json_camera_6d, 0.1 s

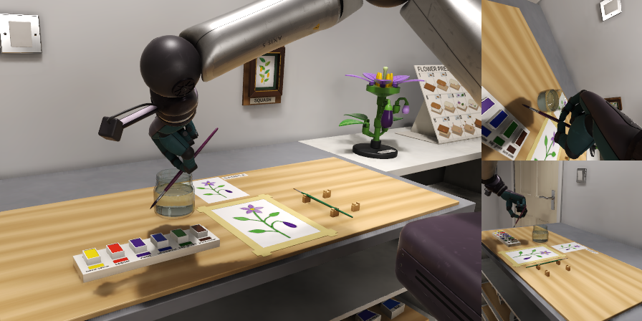R -94 16 743, 34 77 54, -57 -29 77, 0, tips 17 37 106, 19 53 109, 7 44 65, -10 42 58, -21 40 53. Base. Camera 359, 4 -96 -28
{"arm": {"position": [-0.094, 0.016, 0.743], "rotation": [-0.749, 0.570, -0.339, -0.569, -0.290, 0.769], "gripper": 0.000, "thumb": [0.017, 0.037, 0.106], "index": [0.019, 0.053, 0.109], "middle": [0.007, 0.044, 0.065], "ring": [-0.010, 0.042, 0.058], "little": [-0.021, 0.040, 0.053]}, "base": [0.000, 0.000, 0.000]}

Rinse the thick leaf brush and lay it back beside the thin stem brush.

{"arm": {"position": [-0.094, 0.054, 0.717], "rotation": [-0.822, 0.420, -0.385, -0.521, -0.281, 0.806], "gripper": 0.001, "thumb": [0.018, 0.040, 0.105], "index": [0.020, 0.049, 0.106], "middle": [0.006, 0.044, 0.065], "ring": [-0.011, 0.043, 0.057], "little": [-0.020, 0.040, 0.054]}, "base": [0.000, 0.000, 0.000]}
